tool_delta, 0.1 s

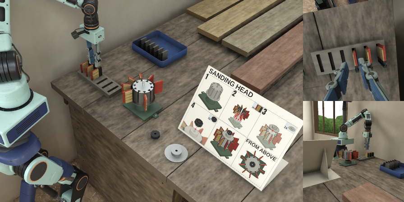R -237 979 1330, -1 100 0, -77 -1 64, 26. Base. Camera 1105, 2 68 74, 100 -3 0

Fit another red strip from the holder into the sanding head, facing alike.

R501505516500500509500 B500500500
